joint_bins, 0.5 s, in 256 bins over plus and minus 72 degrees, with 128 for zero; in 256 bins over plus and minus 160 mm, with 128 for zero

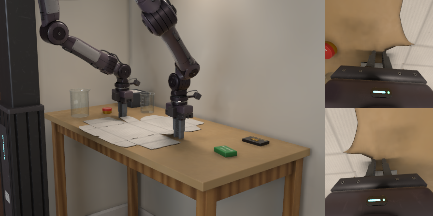R joints 35 15 -67 44 -47 -35 91, 449 -135 14, 0 -1 -100, 4 -100 1, 19. L joints 5 4 2 60 -9 -64 8, 434 265 14, 0 1 -100, 4 -100 -1, 19. Torso joints 935. Base. Camera -511 -1349 450, 57 79 -21, 81 -59 0

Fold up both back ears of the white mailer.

129 135 130 146 116 122 141 45 123 125 121 145 132 116 132 45 128 128 128 128
